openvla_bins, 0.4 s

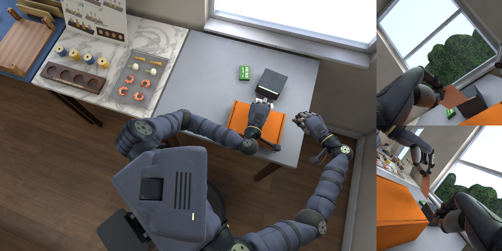R 475 -20 1074, -27 -25 93, -43 -83 -35, 0, tips 15 42 124, 22 51 126, 4 51 125, -12 51 122, -28 53 109. L 325 -88 1038, 32 -44 84, -19 84 51, 0, tips 15 -42 123, 23 -52 126, 6 -53 124, -10 -42 56, -22 -42 51. Base. Camera 2010, -7 -34 -94

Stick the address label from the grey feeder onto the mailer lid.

128 128 128 128 128 128 0 128 128 128 128 128 128 128 128 128 128 128 128 128 128 128 113 165 126 131 127 122 0 128 128 128 128 128 128 128 128 128 128 128 128 128 128 128 128 128 128
